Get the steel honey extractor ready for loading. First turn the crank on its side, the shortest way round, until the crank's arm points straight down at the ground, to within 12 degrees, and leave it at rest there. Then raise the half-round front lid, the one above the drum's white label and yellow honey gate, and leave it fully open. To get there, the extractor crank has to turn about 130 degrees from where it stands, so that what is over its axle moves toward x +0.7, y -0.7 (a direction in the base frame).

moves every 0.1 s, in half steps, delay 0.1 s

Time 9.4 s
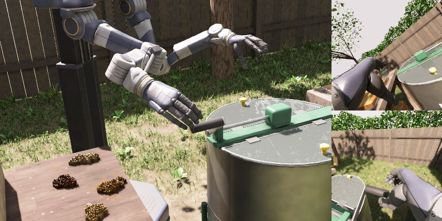C524 R512606479567574506537474411050t515514624i521579625m504580625r488580622l473582609e481590572 L582610618540571442460571559096t515512623i521394624m504394625r487393622l472396602e485627673

R523524506t500504500i500496500m500496500r500496500l500496500
R536538508500498500500t500505500i500495500m500495500r500495500l500495500
R543546509i500495500m500495500r500495500l500495500
R544550507t500504500i500495500m500495500r500495500l500495500
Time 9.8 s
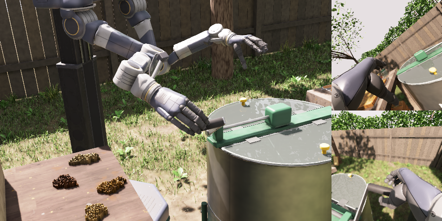C524 R518613480567574507538474411043t515518624i521576625m504576625r488576622l473578609e481592573 L582610618540571442460571559096t515512623i521394624m504394625r487393622l472396602e485627673

R540544506t500504500i500496500m500495500r500495500l500495500e499508512
R530534507i500496500m500495500r500495500l500495500
R520522507t500504500i500496500m500495500r500495500l500495500
R509510504t499504500i500496500m500495500r500495500l500495500
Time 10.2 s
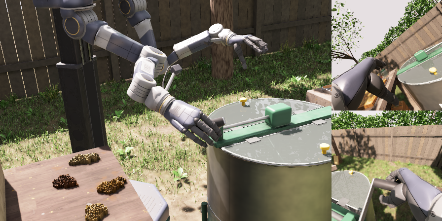C524 R526622480567574507538474411033t516522624i521570625m504569625r488570622l473572609e481595576 L582610618540571442460571559096t515512623i521394624m504394625r487393622l472396602e485627673

Rt499504500i500496500m500495500r500495500l500495500
Rt500504500i500496500m500495500r500495500l500495500
Rt500505500i500496500m500495500r500495500l500495500
Rt500505500i500496500m500495500r500495500l500495500
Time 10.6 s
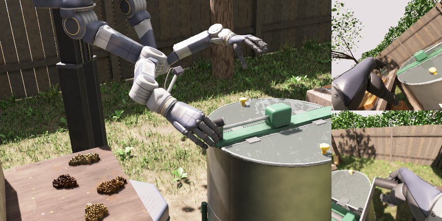C524 R527623480567574507537474411023t515527624i521565625m504563625r488564622l472566609e480595576 L582610618540571442460571559096t515512623i521394624m504394625r487393622l472396602e485627673

Rt500505500i500495500m500495500r500494500l500495500
Rt500505500i500495500m500495500r500494500l500495500
Rt500505500i500495500m500495500r500494500l500495500
Rt500505500i500495500m500495500r500494500l500495500
